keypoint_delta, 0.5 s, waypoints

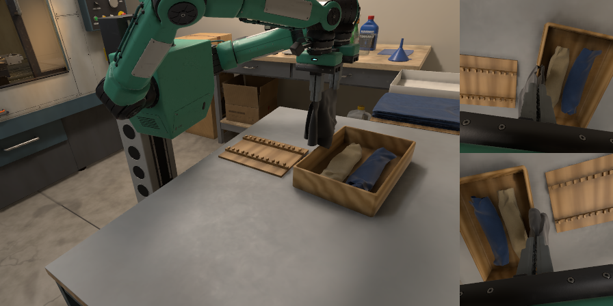R 227 277 818, 0 100 -1, -75 1 66, 3. L 307 275 911, 1 100 -2, 76 -2 -65, 2. Base. Camera 514, -3 48 88, 100 6 0

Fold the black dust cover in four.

R474500523496499503502499497 L474501523495500504502500498 B500501500
